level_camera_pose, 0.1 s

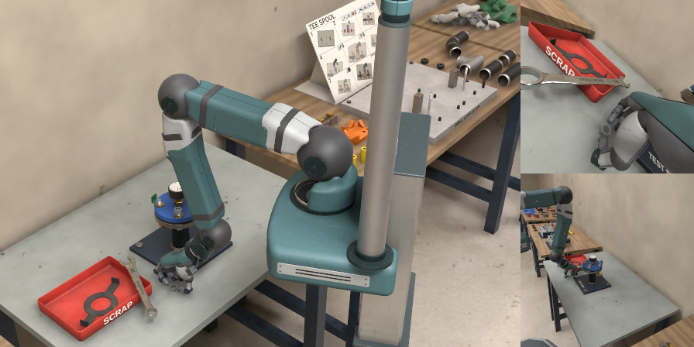R -215 1334 1483, -5 100 -8, -85 0 53, 18, tips 17 24 107, 17 69 107, 7 44 74. Base. Camera 1333, 0 55 83, 100 0 0
R446834621495600492415500553018t500500500i500500500m500500500 B500500500

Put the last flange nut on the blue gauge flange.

R446834621495600493415500553017m500499500
